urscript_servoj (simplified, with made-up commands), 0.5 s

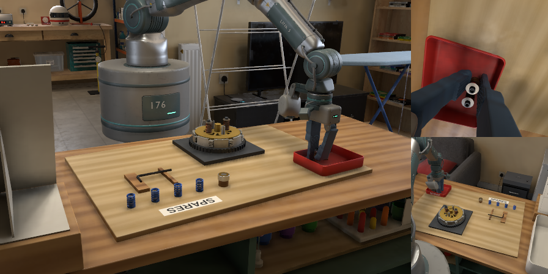R joints -18 67 65 0 48 -72, 698 217 32, 1 0 -100, -100 0 -1, 17. Torso joints 249. Base. Camera 1462 -563 431, -82 47 -32, 49 87 1
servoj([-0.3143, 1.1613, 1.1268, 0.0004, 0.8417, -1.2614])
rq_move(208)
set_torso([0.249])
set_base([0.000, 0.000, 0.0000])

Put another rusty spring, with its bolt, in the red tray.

servoj([-0.3150, 1.1558, 1.1364, -0.0004, 0.8385, -1.2602])
rq_move(180)
set_base([0.000, 0.000, 0.0001])
